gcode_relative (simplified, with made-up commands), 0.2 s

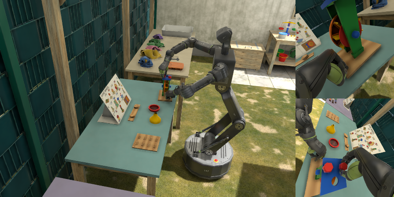R 536 -36 227, 0 0 -100, 41 91 0, 18, tips 14 28 124, 23 62 125, 6 60 125, -10 43 56, -22 42 51. L 455 36 28, 5 -31 -95, -97 23 -12, 0, tips 21 -44 80, 17 -48 125, 6 -44 75, -10 -40 66, -22 -38 60. Base. Camera 208 2113 1282, 19 -83 -52, -97 -23 2

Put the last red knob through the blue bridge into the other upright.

T1 G91 G1 X0.4 Y0.2 Z-0.1 A0.4 B-0.1 C-13.6 S3.5
T2 G91 G1 X-0.1 Y-0.3 Z0.1
